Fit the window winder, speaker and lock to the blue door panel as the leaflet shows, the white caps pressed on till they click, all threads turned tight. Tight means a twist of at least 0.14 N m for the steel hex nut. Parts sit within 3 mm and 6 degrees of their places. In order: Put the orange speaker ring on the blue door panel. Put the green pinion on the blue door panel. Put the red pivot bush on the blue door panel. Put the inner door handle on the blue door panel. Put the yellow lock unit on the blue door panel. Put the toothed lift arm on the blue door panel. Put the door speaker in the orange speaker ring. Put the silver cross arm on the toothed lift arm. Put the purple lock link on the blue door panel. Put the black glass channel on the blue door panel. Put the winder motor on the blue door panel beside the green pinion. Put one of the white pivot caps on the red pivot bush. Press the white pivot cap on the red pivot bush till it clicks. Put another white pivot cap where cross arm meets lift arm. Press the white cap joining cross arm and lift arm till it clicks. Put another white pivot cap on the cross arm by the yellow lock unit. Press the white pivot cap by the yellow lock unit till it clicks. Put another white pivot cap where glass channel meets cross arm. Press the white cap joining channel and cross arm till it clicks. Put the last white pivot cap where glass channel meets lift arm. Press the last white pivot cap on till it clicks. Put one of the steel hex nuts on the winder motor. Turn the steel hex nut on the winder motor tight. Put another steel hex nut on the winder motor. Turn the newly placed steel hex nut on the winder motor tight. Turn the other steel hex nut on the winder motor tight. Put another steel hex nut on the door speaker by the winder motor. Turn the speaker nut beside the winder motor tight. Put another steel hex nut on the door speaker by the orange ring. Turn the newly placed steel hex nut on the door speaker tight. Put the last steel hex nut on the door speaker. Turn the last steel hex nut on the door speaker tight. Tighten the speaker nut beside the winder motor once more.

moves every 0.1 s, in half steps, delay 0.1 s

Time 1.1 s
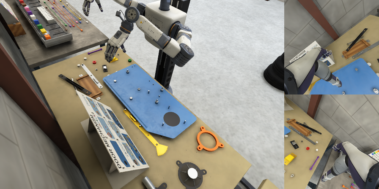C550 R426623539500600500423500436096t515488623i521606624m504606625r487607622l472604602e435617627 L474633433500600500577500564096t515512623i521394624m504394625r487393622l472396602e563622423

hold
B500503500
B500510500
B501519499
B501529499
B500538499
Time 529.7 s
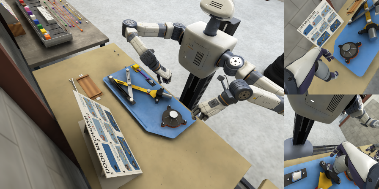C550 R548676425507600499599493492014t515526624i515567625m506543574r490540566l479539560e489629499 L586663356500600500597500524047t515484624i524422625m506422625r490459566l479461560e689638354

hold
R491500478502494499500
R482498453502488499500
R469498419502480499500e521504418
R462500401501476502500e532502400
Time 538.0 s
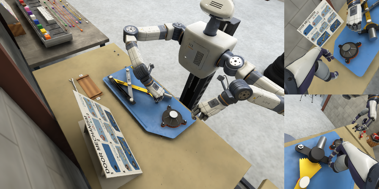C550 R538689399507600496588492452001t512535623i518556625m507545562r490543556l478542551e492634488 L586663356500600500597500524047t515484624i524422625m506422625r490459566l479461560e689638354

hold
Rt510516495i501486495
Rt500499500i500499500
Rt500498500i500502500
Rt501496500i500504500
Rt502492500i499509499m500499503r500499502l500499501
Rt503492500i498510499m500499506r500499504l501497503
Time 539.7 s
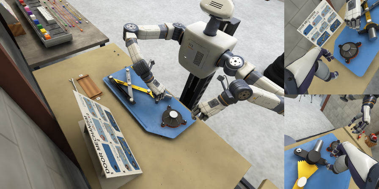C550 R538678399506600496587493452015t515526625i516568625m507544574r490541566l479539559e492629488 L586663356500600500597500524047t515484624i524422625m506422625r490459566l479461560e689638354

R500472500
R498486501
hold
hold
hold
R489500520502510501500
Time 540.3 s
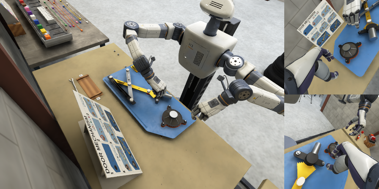C550 R538675399507600496587492452015t515526625i516568625m507544574r490541566l479539559e492627488 L586663356500600500597500524047t515484624i524422625m506422625r490459566l479461560e689638354

R476500545502522501500
R456500576502536501500e480480606
R444500598502546501500e484474634
R434500614502554501500e494476654
R432500619503558503500e508482663
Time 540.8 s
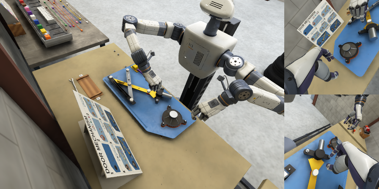C550 R529675415504600497572495431015t515526625i516568625m507544574r490541566l479539559e489623514 L586663356500600500597500524047t515484624i524422625m506422625r490459566l479461560e689638354

R430500621503560503500e523492664
R430498621505560503500e535502659
R430498621504560501500e548516653
R430500621504558501500e559530645
R430500621505558503500e568542634
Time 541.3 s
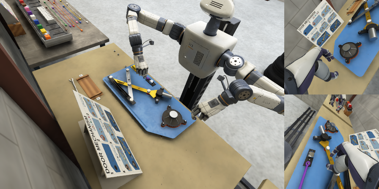C550 R511675445501600498528497404015t515526625i516568625m507544574r490541566l479539559e498625553 L586663356500600500597500524047t515484624i524422625m506422625r490459566l479461560e689638354

R429500624505560503500e577552623
R430500621504560501500
R428500622502560501500
R428500622502560501500
R427500625502560501500e586560564
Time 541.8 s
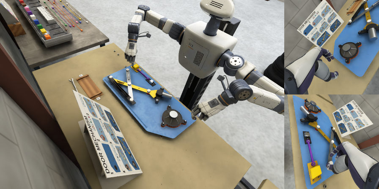C550 R492675478500600499473499404015t515526625i516568625m507544574r490541566l479539559e519639580 L586663356500600500597500524047t515484624i524422625m506422625r490459566l479461560e689638354

R427500625502560499500e580558551
R426498623502558499500e570552537
R427498625502560499500
R428500622502560501500
R432502619502558501500e544522516
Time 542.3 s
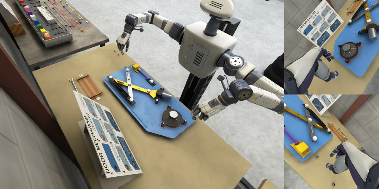C550 R477675505500600499433500426015t515526625i516568625m507544574r490541566l479539559e538650590 L586663356500600500597500524047t515484624i524422625m506422625r490459566l479461560e689638354

R437504609502552501500e532520509
R452514582502538499500e523512508
R466524554502526499500
R481536529502514501500
R488542516502508501500
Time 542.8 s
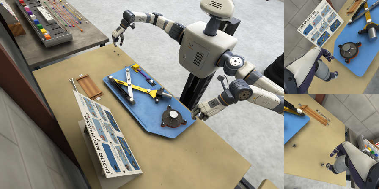C550 R464679526500600500411500454015t515526625i516568625m507544574r490541566l479539559e544653592 L586663356500600500597500524047t515484624i524422625m506422625r490459566l479461560e689638354

R496550507
R497554503e511508503
R500554500
R500546500
R500528500
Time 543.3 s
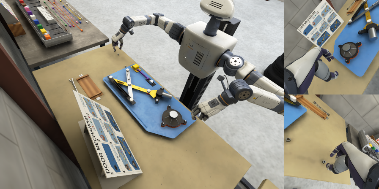C550 R464692527500600501411500455015t515526625i516568625m507544574r490541566l479539559e546654593 L586663356500600500597500524047t515484624i524422625m506422625r490459566l479461560e689638354

hold
hold
hold
R500504500498508501500
R499510498498514501500
R499514498500518500500
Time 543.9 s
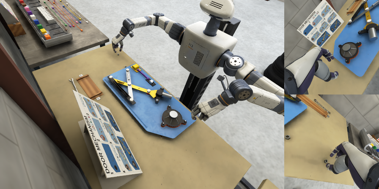C550 R464694527500600500409500458015t515526625i516568625m507544574r490541566l479539559e547654593 L586663356500600500597500524047t515484624i524422625m506422625r490459566l479461560e689638354

R499516498500518500500
R500516500500516500500
R500520500500512500500
R500522500500508500500
R500524500e502506499
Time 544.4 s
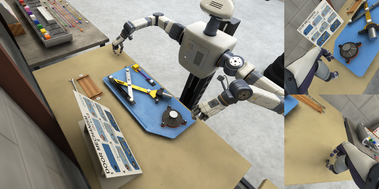C550 R464698527500600500405500470015t515526625i516568625m507544574r490541566l479539559e546653593 L586663356500600500597500524047t515484624i524422625m506422625r490459566l479461560e689638354

R500516500
R500506500
hold
Ri499500500
hold
Rt501506500i500495500
hold
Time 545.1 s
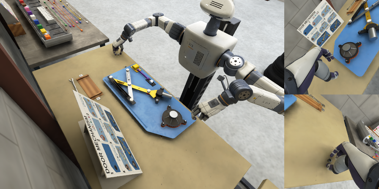C550 R464700527500600500404500471014t515526625i515568626m507544574r490541566l479539559e546654593 L586663356500600500597500524047t515484624i524422625m506422625r490459566l479461560e689638354

Rt500506500i500494500
Rt500505500i501494500
Rt500505500i501494500
Rt500505500i501494500
Rt500505500i501493500
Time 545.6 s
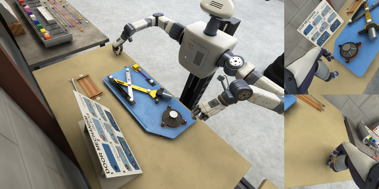C550 R464700527499600500404499471003t515534625i516561626m507544574r490541566l479539559e546654593 L586663356500600500597500524047t515484624i524422625m506422625r490459566l479461560e689638354

Rt500502499i500496499
Rt500506498i501492497m500500499r500500498l500501499
Rt501511496i502488495m500500497r500500497l500500497
Rt501513496l501500497
Ri502488496m500500497r500500497l501500497
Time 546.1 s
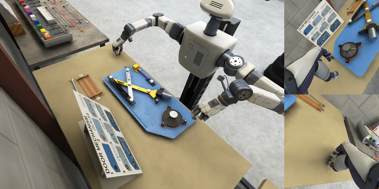C550 R464700527500600500404499471001t515535625i516558626m507544572r490541564l479539558e546654593 L586663356500600500597500524047t515484624i524422625m506422625r490459566l479461560e689638354

Rm500500497r500500497l501501497
Rm500500497
Rm500500497r500500497l500500498
Rm500500497l500500498
hold
Rm500500497r500501497l500501498
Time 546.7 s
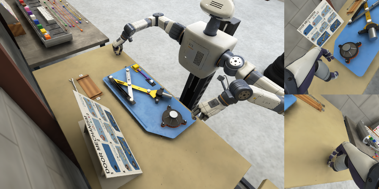C550 R464700527500600500404499471001t515535625i516558626m507544566r490540559l479540553e546654593 L586663356500600500597500524047t515484624i524422625m506422625r490459566l479461560e689638354

hold
R500500500
R500490500t502512496m500501498r500501499l500501499
R500474500
R500454500
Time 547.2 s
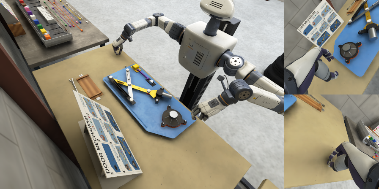C550 R464698527500600500404500471001t515536624i516558626m507545563r490542557l478541551e546654593 L586663356500600500597500524047t515484624i524422625m506422625r490459566l479461560e689638354

R500440500r499501499l500501500
R500422500e486500494
R500408500e481500493
R500404500e477496492
R500412500e475490493
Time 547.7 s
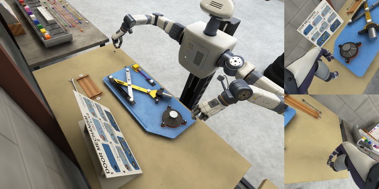C550 R464677527500600500404499471001t515536624i516558626m507545563r490543556l478542551e543653592 L586663356500600500597500524047t515484624i524422625m506422625r490459566l479461560e689638354

R500430500e474490491
R500450500
R498474501
hold
hold
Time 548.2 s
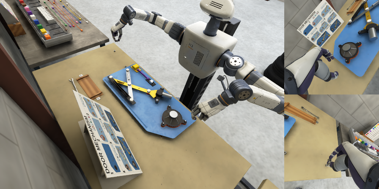C550 R464668527500600500404500471001t515536624i516558626m507545563r490543556l478542551e539652591 L586663356500600500597500524047t515484624i524422625m506422625r490459566l479461560e689638354

hold
B500501500
B500506497
R502500499 B500515490
B500525482
B500536476
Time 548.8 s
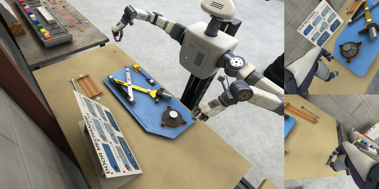C550 R470668527500600500403500474001t515536624i516558626m507545563r490543556l478542551e546652588 L586663352500600500598500520047t515484624i524422625m506422625r490459566l479461560e689638348

B499545470
B498553464
B497560460
B494565457
B491567455
